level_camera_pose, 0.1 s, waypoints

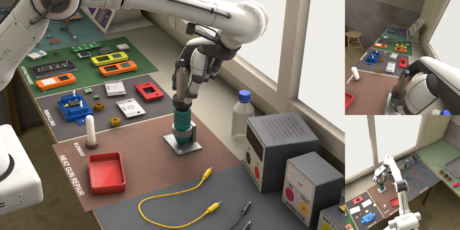R 26 679 1236, -35 93 -7, -20 0 98, 57, tips 22 27 177, 34 104 178, 9 106 178, -14 57 94, -30 56 85. Camera 844, 0 52 85, 100 1 0
R506670559465593493480500598057t500500500i500500500m500500500r500500500l500500500

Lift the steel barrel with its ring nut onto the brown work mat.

R506663559483599496478500598042t500506500i500490500m500491501l500500499
